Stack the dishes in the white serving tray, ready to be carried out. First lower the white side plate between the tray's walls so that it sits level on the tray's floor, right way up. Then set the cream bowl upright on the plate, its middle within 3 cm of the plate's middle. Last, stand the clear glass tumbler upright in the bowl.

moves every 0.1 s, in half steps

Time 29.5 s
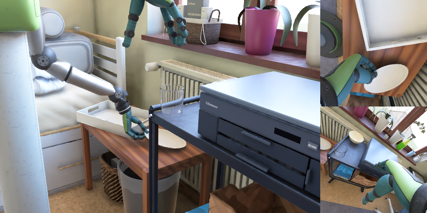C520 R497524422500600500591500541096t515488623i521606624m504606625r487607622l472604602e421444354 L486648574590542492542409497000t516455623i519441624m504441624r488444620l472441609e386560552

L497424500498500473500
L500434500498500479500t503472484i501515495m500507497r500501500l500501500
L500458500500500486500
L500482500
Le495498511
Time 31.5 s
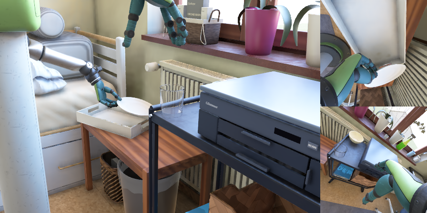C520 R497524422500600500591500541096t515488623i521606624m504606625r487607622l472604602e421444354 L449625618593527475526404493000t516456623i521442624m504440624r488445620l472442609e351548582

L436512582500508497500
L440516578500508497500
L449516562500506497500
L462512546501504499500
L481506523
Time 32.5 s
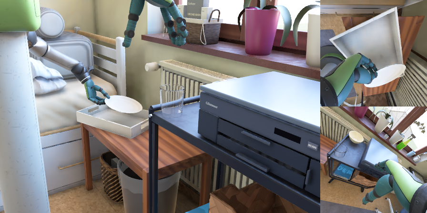C520 R497524422500600500591500541096t515488623i521606624m504606625r487607622l472604602e421444354 L434629638591527469525404492000t516456623i521442624m504440624r488445620l472442609e356545590

L500520494500500500500
L498542490502500504500
L498554493503500506500
L499556499502500507500
L499550499503500511500
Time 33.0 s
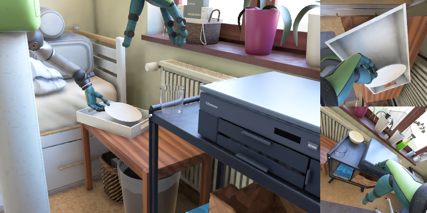C520 R497524422500600500591500541096t515488623i521606624m504606625r487607622l472604602e421444354 L433640636590531469530405490000t516456623i521442624m504440624r488445620l472442609e365547590

L501542499506500517500
L503536497508500521500r500502500
L506532497508500524500
L504528498508498524500
L504522498509498522500t502474485r501503499
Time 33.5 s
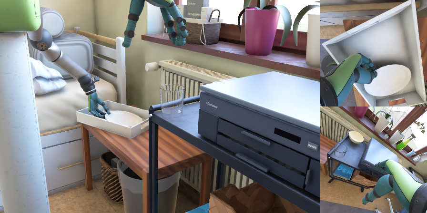C520 R497524422500600500591500541096t515488623i521606624m504606625r487607622l472604602e421444354 L433651636582551472548414484000t516454622i521442624m504441624r488445621l472442609e373547591

L506520497508500521500
L507518498506500520500
L504516498506500520500
L504512498506500520500t501481491i499511496m500505498
Lt500494498i500504499m500502500r500502499
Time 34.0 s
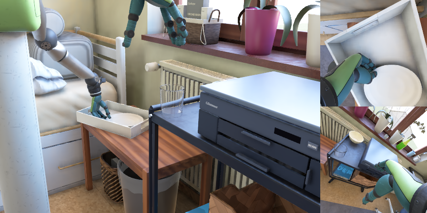C520 R497524422500600500591500541096t515488623i521606624m504606625r487607622l472604602e421444354 L434656636570567476564426478000t516453622i521442625m504442624r488444621l472442609e379547591

L500500500t500501500i500499500m500499500r500500499
L497498500i500498500m500498500r500499500l500498500
L494496500t500501500i500498500m500497500r500498500l500497500
L494496500t500501500i500497500m500496500r500498500l500496500
Lt500508500i500494500m500493500r500495500l500493500
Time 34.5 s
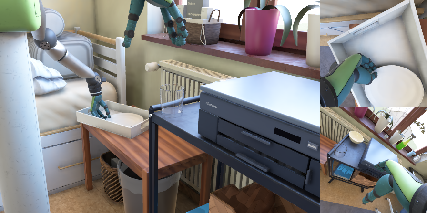C520 R497524422500600500591500541096t515488623i521606624m504606625r487607622l472604602e421444354 L434655636569568477565427478002t516456622i521438625m504439624r488442621l472439609e377546591

L500500500t500513501i500494500m500491500r500494500l500493500
Lt499513502m500491501r500493500
L496500502501500501500i500499501m500490502r500496501
L486494503502502507500t500505501i500502501m501490503
L478482506503506511500i500502500m501490502
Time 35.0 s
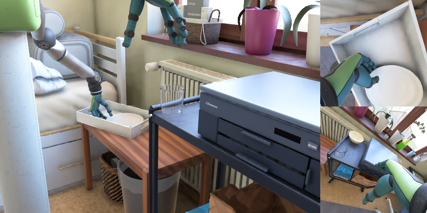C520 R497524422500600500591500541096t515488623i521606624m504606625r487607622l472604602e421444354 L433654636568570477566428478023t515470624i521433626m504431625r488434622l472432609e375546592

L482458508506516511500e451478528
L493436504506526511500t500501500m500502500
L504430493505534513500m499507500
L518436478506536511500t500505500i500495500m499503500r500495500l501495500
L534444467509536511500t500506500
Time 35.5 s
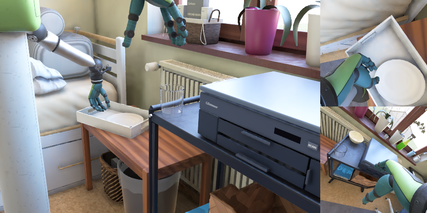C520 R497524422500600500591500541096t515488623i521606624m504606625r487607622l472604602e421444354 L432639635552578467566438457025t515472624i521434625m504431626r488433622l472431609e363539600

L545452455507536513500
L552456450507534510500i500498500l500498500
L554456449509536508500r500499500
L552458448509536508500
L552458448510534510500
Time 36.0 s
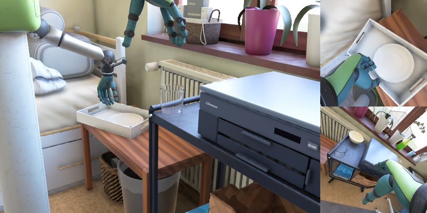C520 R497524422500600500591500541096t515488623i521606624m504606625r487607622l472604602e421444354 L444627622531586460553449432033t515477624i521429625m504429626r488429622l473427609e367537603

L552458448512534508500
L552456448511536505500e536498506
L552458448511534505500e537498505
L554458446513536504500
L552458445513536504500
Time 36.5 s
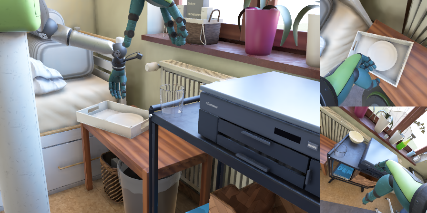C520 R497524422500600500591500541096t515488623i521606624m504606625r487607622l472604602e421444354 L458615607513592463530461413033t515477624i521429625m504429626r488429622l473427609e377537603

L551458446513534504500
L552460445514534502500
L552460442513536501500
L549462445513534501500
L552462445514534500500
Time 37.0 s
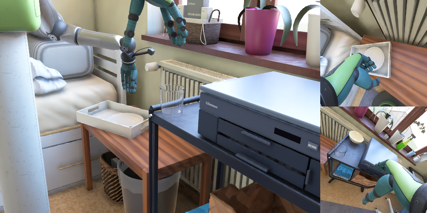C520 R497524422500600500591500541096t515488623i521606624m504606625r487607622l472604602e421444354 L472604593500597474500474403033t515477624i521429625m504429626r488429622l473427609e389538601

L554464443513536498500e549498489
L551466443513536498500e548496490
L551466443513534495500e546496486
L551466443513534495500
L551466441513534495500
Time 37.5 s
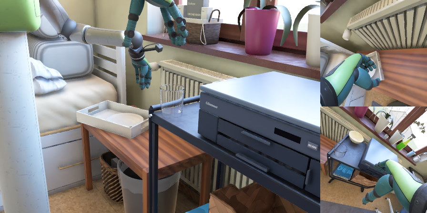C520 R497524422500600500591500541096t515488623i521606624m504606625r487607622l472604602e421444354 L486594578495599488467487407033t515477624i521429625m504429626r488429622l473427609e402538597

L549468442513534493500
L552470442513536493500
L552470442513536493500
L551470443511534491500e542488485
L549472442510534490500
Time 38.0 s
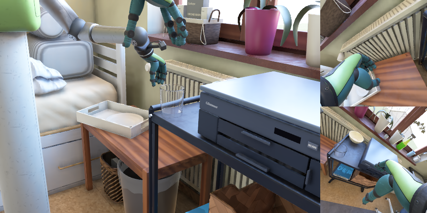C520 R497524422500600500591500541096t515488623i521606624m504606625r487607622l472604602e421444354 L501586563500600501437501422033t515477624i521429625m504429626r488429622l473427609e414536592

L549474442510534490500
L551474441508534488500
L552474442508534488500
L551476441508536488500e534484485
L549476442505534489500e534482488
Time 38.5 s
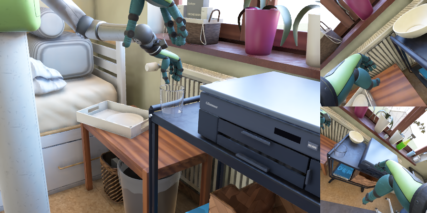C520 R497524422500600500591500541096t515488623i521606624m504606625r487607622l472604602e421444354 L515579547511599508416514447033t515477624i521429625m504429626r488429622l473427609e424533586

L552476442504534487500
L551478443505534486500
L551478441504536484500
L551476443502536486500
L551476443502534486500e529480486
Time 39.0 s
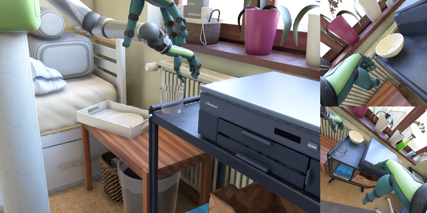C520 R497524422500600500591500541096t515488623i521606624m504606625r487607622l472604602e421444354 L530572531525596506406526478033t515477624i521429625m504429626r488429622l473427609e432529582

L551478443501534484500
L549480448500532486500
L541482456500528489500
L530486468498520493500
L515494484498510496500
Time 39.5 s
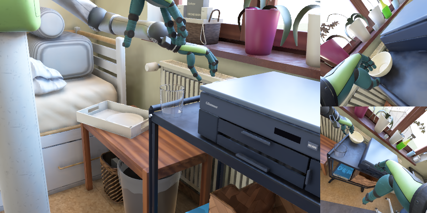C520 R497524422500600500591500541096t515488623i521606624m504606625r487607622l472604602e421444354 L543567518536593499407536504033t515477624i521429625m504429626r488429622l473427609e439525577

hold
L499500501499500499500
hold
L501504501
L508520500
